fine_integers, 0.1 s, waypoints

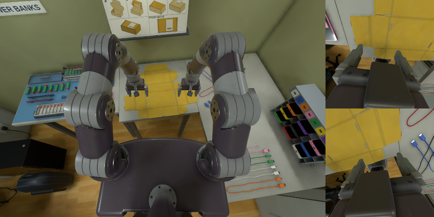R 470 -151 926, 0 0 -100, 1 -100 0, 94. L 470 151 923, 1 0 -100, 1 -100 0, 94. Base. Head 0 63. Camera 5 0 1641, 45 0 -89, 0 -100 0
46963,-15115,92602,-31399,-138,30,9400,46990,15053,92330,-31388,-143,-111,9400,0,0,0,17,11002

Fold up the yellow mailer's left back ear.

47087,-15231,92564,-31418,0,16,9400,47034,15072,92369,-31418,1,16,9400,10510,-3334,1167,36,10983
